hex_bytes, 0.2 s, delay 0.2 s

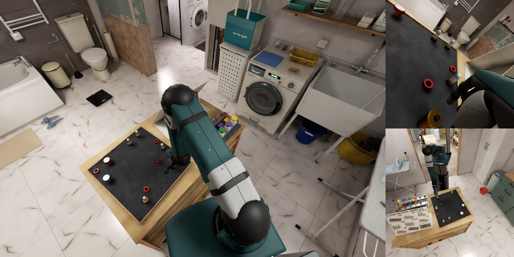R -119 904 468, 0 100 0, -52 0 85, 30, tips 15 16 124, 16 78 126, 6 43 74. Base. Head -18 52. Camera 1001, 0 79 62, 100 0 0

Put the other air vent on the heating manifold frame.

7F580B905800800800B0D800800800800800800800800800800800800800800
